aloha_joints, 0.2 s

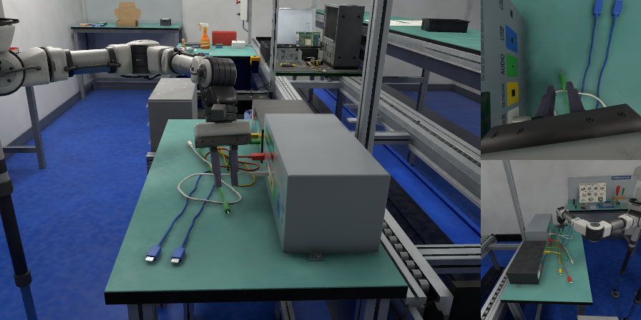R joints -37 90 88 101 -97 -69 18, 758 -202 58, 7 -40 -91, -98 -18 0, 23. Torso joints 619. Base. Camera 733 -1011 428, 6 93 -37, 100 -6 2
[-0.654, 1.566, 1.535, 1.755, -1.695, -1.210, 0.313, 0.21, 0.619, 0.000, 0.000, 0.000]

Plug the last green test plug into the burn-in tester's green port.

[-0.649, 1.563, 1.531, 1.747, -1.710, -1.220, 0.360, 0.21, 0.619, 0.000, 0.000, 0.000]
